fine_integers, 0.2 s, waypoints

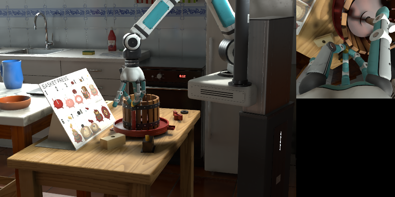R 354 342 166, -1 1 -100, -97 -24 0, 11, tips 0 -13 146, 100 -32 140, 8 11 146, -8 10 147, -100 -33 140. Base. Camera -782 1650 578, 61 -76 -23, -78 -62 -2
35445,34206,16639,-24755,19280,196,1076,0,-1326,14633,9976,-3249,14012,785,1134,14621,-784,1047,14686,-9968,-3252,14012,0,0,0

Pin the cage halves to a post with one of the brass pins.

35434,34209,16673,-24753,19278,192,0,0,-1426,14632,10035,-3274,13971,785,1034,14621,-784,947,14686,-10030,-3267,13999,-1,2,0
